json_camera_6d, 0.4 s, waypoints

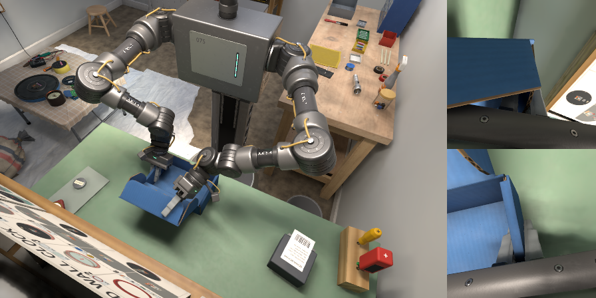R -282 116 1016, -26 86 44, -91 -37 19, 9. L -174 195 773, -65 75 -9, -12 -22 -97, 9. Base. Camera 922, 5 -61 -79
{"right": {"position": [-0.282, 0.116, 1.016], "rotation": [-0.329, 0.346, -0.879, -0.908, -0.373, 0.193], "gripper": 0.009}, "left": {"position": [-0.174, 0.195, 0.773], "rotation": [0.747, 0.624, -0.231, -0.116, -0.219, -0.969], "gripper": 0.009}, "base": [0.000, 0.000, 0.000]}

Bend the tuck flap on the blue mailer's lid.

{"right": {"position": [-0.284, 0.117, 1.015], "rotation": [-0.309, 0.310, -0.899, -0.905, -0.386, 0.178], "gripper": 0.008}, "left": {"position": [-0.174, 0.197, 0.776], "rotation": [0.748, 0.622, -0.232, -0.116, -0.221, -0.968], "gripper": 0.009}, "base": [0.000, 0.000, 0.000]}
